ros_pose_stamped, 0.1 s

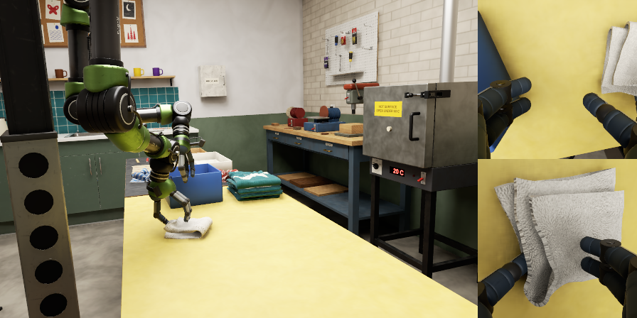R 261 -40 842, 33 -22 -92, 73 -56 39, 46, tips 0 -32 146, 12 31 147, -12 31 147. L 357 95 952, 10 -2 -99, -57 -82 -4, 53, tips 0 35 145, 12 -34 147, -12 -35 147. Base. Camera -110 -1109 1227, 49 86 -17, 86 -50 -4
right_pose: {position: {x: 0.2608, y: -0.0398, z: 0.8420}, orientation: {x: 0.876, y: 0.438, z: 0.099, w: 0.174}}
right_gripper: {position: 0.0464}
right_thumb: {thumb_x: 0.0000, thumb_y: -0.0322, thumb_z: 0.1455}
right_index: {index_x: 0.0115, index_y: 0.0312, index_z: 0.1466}
right_middle: {middle_x: -0.0115, middle_y: 0.0314, middle_z: 0.1466}
left_pose: {position: {x: 0.3569, y: 0.0951, z: 0.9518}, orientation: {x: -0.952, y: 0.302, z: -0.050, w: 0.006}}
left_gripper: {position: 0.0525}
left_thumb: {thumb_x: 0.0000, thumb_y: 0.0351, thumb_z: 0.1454}
left_index: {index_x: 0.0115, index_y: -0.0344, index_z: 0.1466}
left_middle: {middle_x: -0.0115, middle_y: -0.0345, middle_z: 0.1467}
base: {forward: 0.0000, left: 0.0000, turn_left: 0.000}

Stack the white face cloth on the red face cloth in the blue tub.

right_pose: {position: {x: 0.2477, y: -0.0307, z: 0.8445}, orientation: {x: 0.877, y: 0.438, z: 0.097, w: 0.171}}
right_gripper: {position: 0.0467}
right_thumb: {thumb_x: 0.0000, thumb_y: -0.0332, thumb_z: 0.1454}
right_index: {index_x: 0.0115, index_y: 0.0317, index_z: 0.1468}
right_middle: {middle_x: -0.0115, middle_y: 0.0320, middle_z: 0.1465}
left_pose: {position: {x: 0.3570, y: 0.0950, z: 0.9517}, orientation: {x: -0.952, y: 0.302, z: -0.050, w: 0.006}}
left_gripper: {position: 0.0523}
left_thumb: {thumb_x: 0.0000, thumb_y: 0.0349, thumb_z: 0.1454}
left_index: {index_x: 0.0115, index_y: -0.0343, index_z: 0.1467}
left_middle: {middle_x: -0.0115, middle_y: -0.0352, middle_z: 0.1462}
